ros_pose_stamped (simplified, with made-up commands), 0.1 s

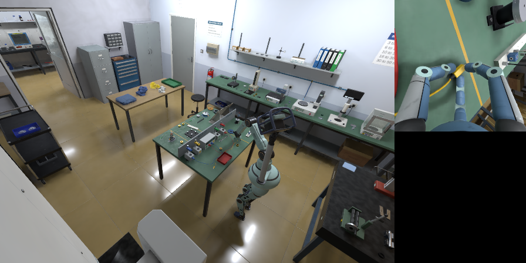R 440 -404 18, 10 -63 -77, -80 -51 32, 20, tips 0 -18 144, 16 9 145, -15 9 145. Base. Camera -149 1499 1551, 45 -66 -61, -80 -59 5
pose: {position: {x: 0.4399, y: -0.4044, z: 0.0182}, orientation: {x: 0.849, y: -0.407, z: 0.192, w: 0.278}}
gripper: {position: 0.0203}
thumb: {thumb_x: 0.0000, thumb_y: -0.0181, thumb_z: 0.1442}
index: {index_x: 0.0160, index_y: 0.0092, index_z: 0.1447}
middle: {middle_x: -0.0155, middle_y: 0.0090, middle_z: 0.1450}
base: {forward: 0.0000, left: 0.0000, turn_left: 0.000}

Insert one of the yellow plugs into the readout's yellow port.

pose: {position: {x: 0.4398, y: -0.4044, z: 0.0152}, orientation: {x: 0.849, y: -0.406, z: 0.190, w: 0.279}}
gripper: {position: 0.0144}
thumb: {thumb_x: 0.0000, thumb_y: -0.0170, thumb_z: 0.1437}
index: {index_x: 0.0126, index_y: 0.0068, index_z: 0.1431}
middle: {middle_x: -0.0119, middle_y: 0.0071, middle_z: 0.1433}
